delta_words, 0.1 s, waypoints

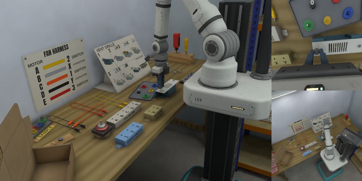R 107 568 1264, 0 100 0, 55 0 83, 20. Base. Camera 650, -3 42 91, 100 6 0

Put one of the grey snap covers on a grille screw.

R right 3 down 12 near 1 tipaway 0 close 20 B499500500
